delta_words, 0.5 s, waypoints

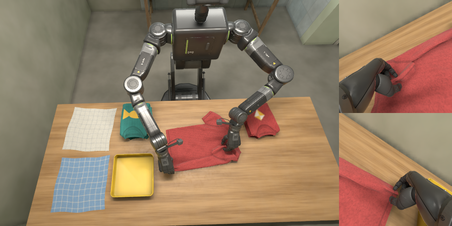R 7 1049 156, 20 98 3, 15 0 -99, 10, tips 15 29 124, 16 65 125, 6 43 74, -10 40 66, -22 39 58. L 309 1050 274, -20 98 -3, -16 0 99, 10, tips 15 -29 124, 15 -65 125, 7 -43 74, -10 -40 66, -21 -39 59. Base. Camera 1074, -1 91 42, 100 1 0

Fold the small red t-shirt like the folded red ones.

R away 1 open 7t500495500i499505500m500500500r500500500l500500501 L left 1 away 2 open 7t500505500i500495500m500500500r500500500l501500499 B500500500
